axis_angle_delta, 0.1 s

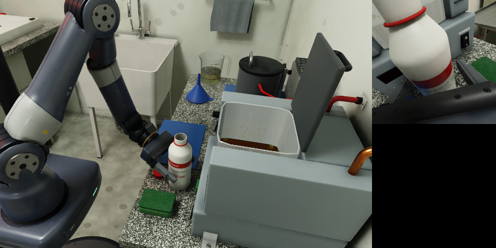R 419 188 71, 86 -34 -38, -37 -93 0, 91. Camera 523 -347 646, -14 79 -60, 98 20 3

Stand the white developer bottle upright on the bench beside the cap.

position: -0.1 0.0 0.1; gripper: 9.8
